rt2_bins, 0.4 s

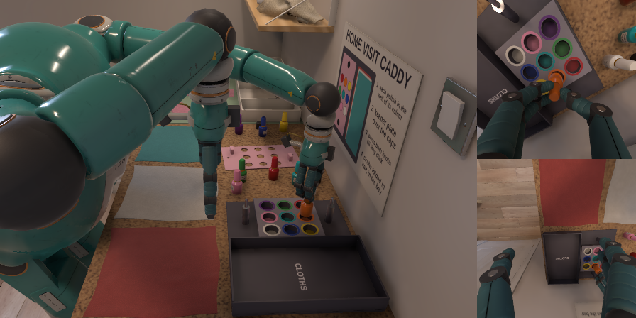R 353 -263 1051, 0 0 -100, 0 100 0, 126, tips 0 -75 146, 12 74 147, -12 74 147. L 588 -68 880, 1 -1 -100, 62 78 0, 7, tips 0 12 145, 12 -12 146, -12 -12 147. Base. Camera 354 -786 1411, 7 85 -52, 100 -7 3

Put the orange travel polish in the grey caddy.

0 128 128 128 128 128 128 0 128 128 128 128 128 128 128 128 128 128 131 125 120 127 128 255 128 128 128 128 128 128 128 128 128 128 128 128
